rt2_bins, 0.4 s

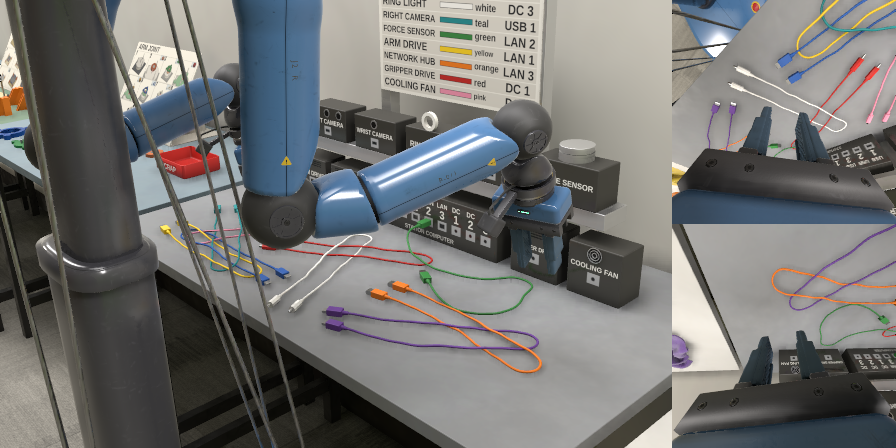R 395 -326 176, 33 7 -94, -22 97 -1, 34. L 287 184 164, 17 -13 -98, 73 68 3, 34. Base. Camera -459 -929 654, 58 72 -38, 77 -64 -5

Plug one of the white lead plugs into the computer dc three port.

0 128 128 128 128 128 128 163 115 109 105 126 141 22 162 128 128 128
